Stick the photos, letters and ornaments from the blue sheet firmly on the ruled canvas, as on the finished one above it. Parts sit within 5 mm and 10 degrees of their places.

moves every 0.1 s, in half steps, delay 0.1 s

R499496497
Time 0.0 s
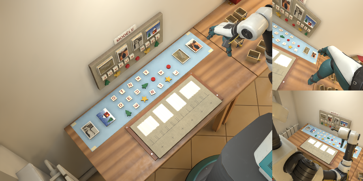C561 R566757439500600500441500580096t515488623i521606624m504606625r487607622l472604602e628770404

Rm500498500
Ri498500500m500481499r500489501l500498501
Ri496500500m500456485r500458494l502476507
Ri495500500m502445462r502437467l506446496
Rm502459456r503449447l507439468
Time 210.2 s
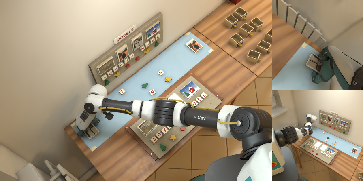C561 R420823375500600500425500434038t515510615i515583615m506543574r490541566l478539560e509757363

R503506499t500501499i500499500
R504504497t499504502i500494501m500500499r500500498l501501499
Rt500509502i501489501m500500497r500500497l501500497
R505504498t500514500i501486498l501500497
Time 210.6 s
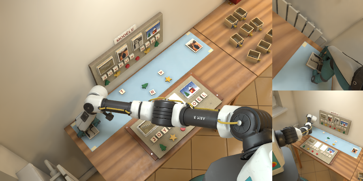C561 R420824375500600500425500434034t516513610i516580610m506543574r490541566l479539560e507756362

Rm500500497r500500497l501500497
Rt501514497i502487496m500500497r500500497l501500497
R505502498t500514498m500500497
R505500498m500500497r500500497l500500498
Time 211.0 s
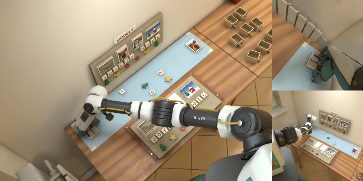C561 R420824374500600500425500434032t516514610i515579611m506543570r490540562l479539556e507755362

R505496498
R505492498m500500497r500501497l500500498
R505488498
R505484498
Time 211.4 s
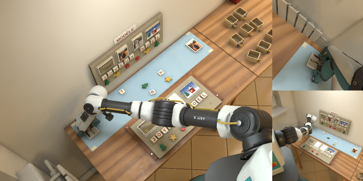C561 R420824374500600500425501434032t515514610i516579611m506543566r490540559l479539554e508756363

R505480498m500501498r500501498l500501499
R504472497
R505460496
R513446489t502514497i501489498m500501499r499501499l500501499
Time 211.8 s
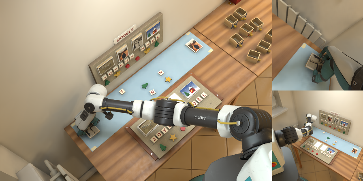C561 R420821375500600500425500434031t515514611i516578610m506544564r490542557l479540552e510758364

R524432477
R538428459
R550434446
R558446436
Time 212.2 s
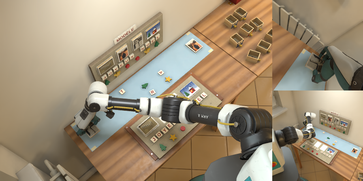C561 R424809370500600501425500434032t515515611i516578610m506545563r490542556l478541551e518763370

R555464437
R547484444
R533504461
R521512475
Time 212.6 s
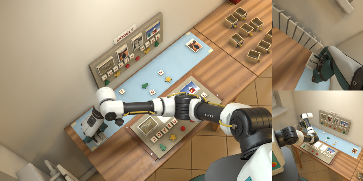C561 R434802359500600501425500434032t515515611i516578610m506545563r490542556l478541551e529768374

hold
hold
R503496499
R503496499
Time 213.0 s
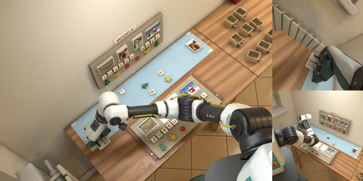C561 R437804356500600500425500434032t515515611i516578610m506545563r490542556l478541551e532770374

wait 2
R503496499
R504494500
hold
R503496499
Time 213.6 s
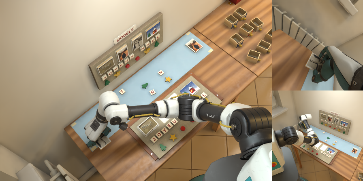C561 R437804356500600500425500434032t515515611i516578610m506545563r490542556l478541551e532770374

hold
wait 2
B498498498
B493494493
B487489487
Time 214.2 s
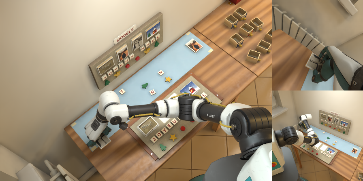C561 R438804357500600500425501434032t515515611i516578610m506545563r490542556l478541551e532770375

B482485482
B478481477
B474478473
B470475469
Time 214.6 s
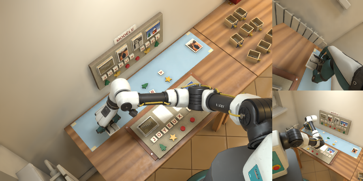C561 R449804374500600500421500439032t515515611i516578610m506545563r490542556l478541551e543769385

B467473466
B465471464
B464470463
B463470463
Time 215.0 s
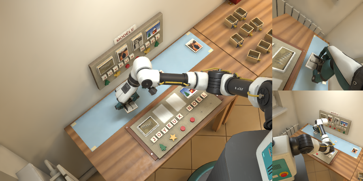C561 R470804401500600500415500447032t515515611i516578610m506545563r490542556l478541551e563770401

B464471463
B466472465
R500496496 B467472466
B470475469
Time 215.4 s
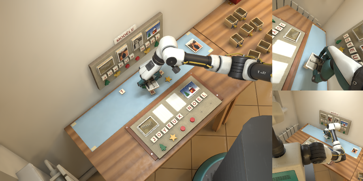C561 R495804426500600500410500456032t515515611i516578610m506545563r490542556l478541551e588770417

B473478472
Rt502514496i501490499l500501500 B479482478
B483485483
B488490488
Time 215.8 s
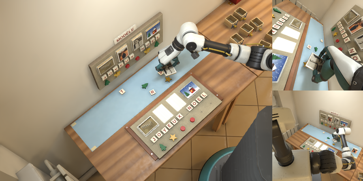C561 R515803444500600500407500463032t515515611i515578611m506545563r490543556l478541551e608770428

B493494492
hold
hold
hold
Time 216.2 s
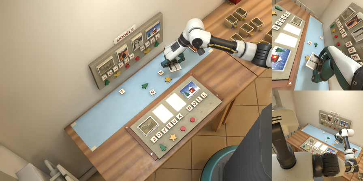C561 R520804447500600500406500465032t516515611i515579611m506545563r489543556l478542551e614770431

hold
hold
hold
hold
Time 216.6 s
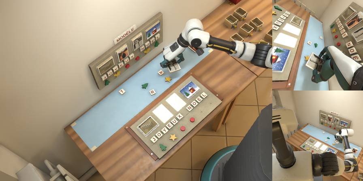C561 R519804447500600500406500465032t516515611i515579611m506545563r489543556l478542551e614770431

hold
hold
R501496485500498500500
R503496470500496500500
R506498448500492500500
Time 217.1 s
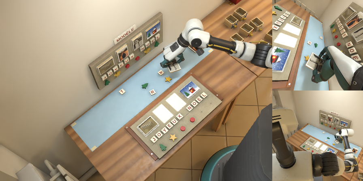C561 R519804447500600500407500464032t516515611i515579611m506545563r489543556l478542551e614770431

R506500430500486500500
R506502410500478500500
R508504395500472500500
R507510387500468500500
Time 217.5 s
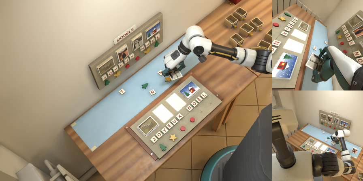C561 R520804434500600500410500456032t516515611i515579611m506545563r489543556l478542551e614775425

R509516388500468500500
R506520405500474500500
R505524425500482500500
R503528449500488500500
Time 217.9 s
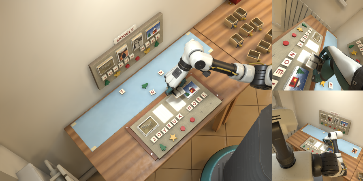C561 R521808413500600500421500438032t516515611i515579611m506545563r489543556l478542551e612782410

R505528471
R503518486498498499500
hold
Rt500513497i502488498
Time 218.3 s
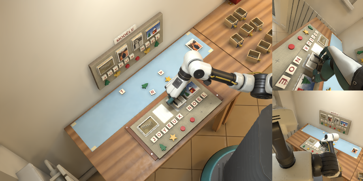C561 R522814406500600500425500434032t516515611i515579611m506545563r489543556l478542551e611785403

hold
hold
R500514500507498492500
R498530499510498485500
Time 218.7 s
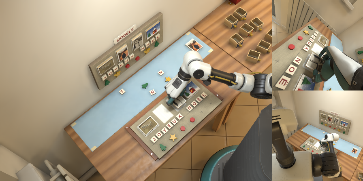C561 R522814406500600500425500434032t515515611i516579611m506545563r489543556l478542551e611785403

R497530496509498487500
R499514497
hold
hold
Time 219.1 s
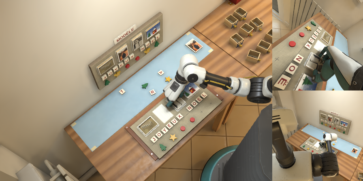C561 R521819406508600505426509433032t515515611i516579611m506545563r489543556l478542551e607785398

R504498497
R502498496
hold
hold
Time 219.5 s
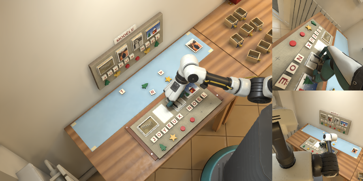C561 R522819406508600505426509433032t515515611i516579611m506545563r489543556l478542551e607785398

Rt502510498i501491498
Rt500503499i500497499
R501496498t500499502i500501502
Rt499498504i500503505
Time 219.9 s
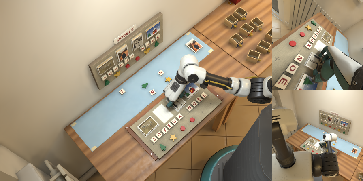C561 R522819406508600505426509433032t515515611i516579611m506545563r489543556l478542551e607785398

Rt499497506i500503506
Rt498498504
Rt500499502
hold
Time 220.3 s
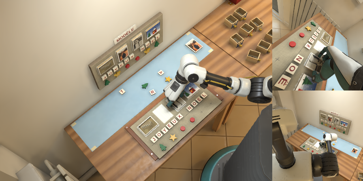C561 R521818406507600505426508433036t514512616i516580617m506545563r489543556l478542551e607785399

R501502498i500503501
R503496499
R503488499i500504501
R501484498
R501480498t500499500m500499502r500499502l500500501
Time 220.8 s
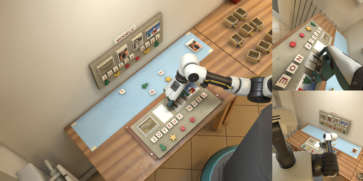C561 R522817406507600505426509433037t515512617i516583618m506545563r489543556l478542551e607785399

R513480509t500498500i499500500m500499506l501498503
R527480522r500498506l501498506
R534488530499500502500t500498500i499501500m500500506r500499504l501499503
R532496529m500500506l500500502
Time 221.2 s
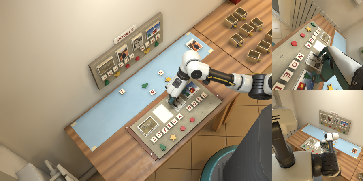C561 R525814409507600505426509433039t515510617i515584618m506544568r490541561l478540555e609785402

R520502518r500500502l500500502
R509502505
R501506498m500500501r500500502
R499510497r500500502l501500502
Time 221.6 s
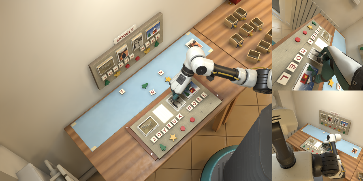C561 R528815412507600504426508433040t515509617i515585618m506544574r490541563l478540558e615784408

R499512497r500500502
R501514498i500501500r500500502
Ri500502500l500499501
hold
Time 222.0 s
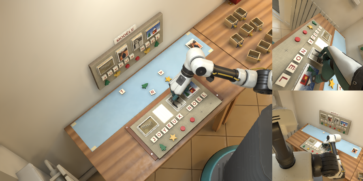C561 R528816412505600504426507433039t515509617i515583616m506544574r490541565l479540559e615784408

R504504500i500503501
R504498500
R503490499i500503502l501500500
R501486498
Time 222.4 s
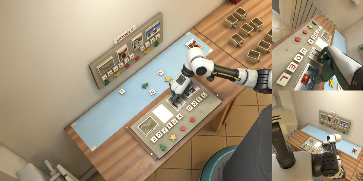C561 R528816412506600504426507433040t515509617i515585617m506544574r490541566l478539560e615784408

R499486497
Ri500499500
Ri500498499
hold
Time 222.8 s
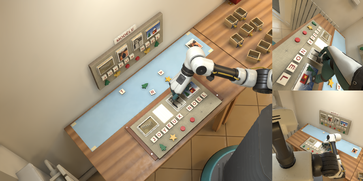C561 R528814412507600504426508433040t515509617i515585617m506544574r490541566l479539560e615784408

hold
R498484504t501508491i501490490
R495470513500498500500t501507497i500497500
R484468537499494502500t501506499i501494499m500500498r500500498l500500498
R474480561495490504500t501502496i501499496m500500501r500499500l500500499
